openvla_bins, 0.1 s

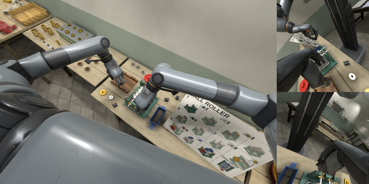R 30 87 596, 0 50 87, -76 56 -33, 13, tips 16 31 123, 25 60 125, 6 61 124, -14 42 56. L -137 -67 704, -1 49 87, -74 -59 33, 49, tips 17 -14 123, 26 -79 125, 6 -79 124, -13 -40 67. Base. Head 22 60. Camera 1548, 0 -50 -87

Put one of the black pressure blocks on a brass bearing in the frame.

121 122 134 128 124 121 0 128 128 128 128 128 128 128 128 128 128 128 128 128 128 128 128 128 128 130 128 128 128 128 128 128 128 128 128 128 128 128 128 128 128 128 128
